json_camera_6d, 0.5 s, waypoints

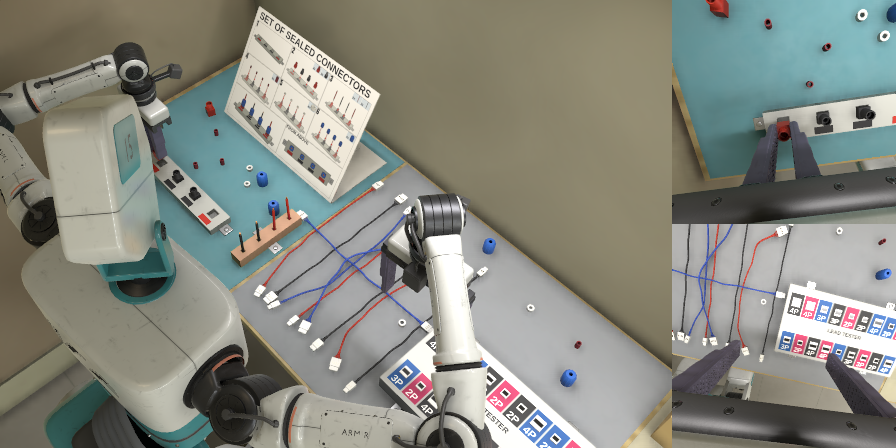R 140 141 1185, 0 58 81, 74 55 -39, 128. L -407 -171 1620, 0 58 81, 67 60 -43, 19. Base. Camera 1278, 0 -59 -81
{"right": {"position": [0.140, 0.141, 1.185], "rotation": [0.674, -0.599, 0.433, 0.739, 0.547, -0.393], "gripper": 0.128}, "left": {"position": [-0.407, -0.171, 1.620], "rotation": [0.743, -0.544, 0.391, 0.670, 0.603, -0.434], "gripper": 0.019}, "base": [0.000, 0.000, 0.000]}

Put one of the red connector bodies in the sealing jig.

{"right": {"position": [0.140, 0.141, 1.185], "rotation": [0.674, -0.598, 0.433, 0.739, 0.548, -0.393], "gripper": 0.128}, "left": {"position": [-0.408, -0.156, 1.640], "rotation": [0.742, -0.545, 0.391, 0.671, 0.602, -0.433], "gripper": 0.014}, "base": [0.000, 0.000, 0.000]}
